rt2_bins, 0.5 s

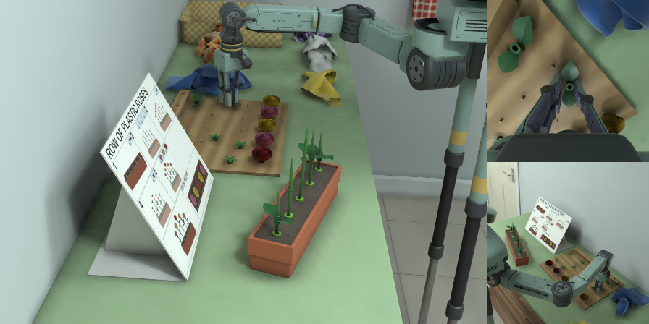R 753 -262 37, 0 0 -100, -73 -68 0, 21. Base. Camera 603 1711 806, 5 -89 -44, -100 -7 3

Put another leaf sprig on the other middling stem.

0 124 145 157 128 128 128 224 128 128 128
